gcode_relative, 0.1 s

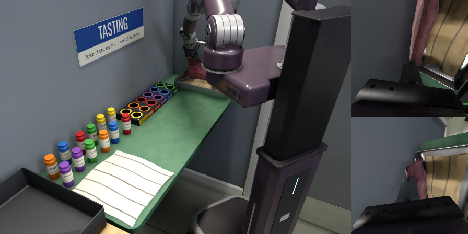R 476 -161 135, 33 -47 -82, -47 67 -57, 3. L 617 -60 133, 33 -46 -83, -47 68 -56, 2. Base. Camera -644 733 706, 74 -40 -54, -46 -89 2

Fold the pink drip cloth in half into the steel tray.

T1 G91 G1 X0.7 Y-0.6 Z-2.1 A0.0 B0.0 C0.0 S5.7
T2 G91 G1 X0.3 Y-0.7 Z-1.8 A0.0 B0.0 C0.0 S0.0
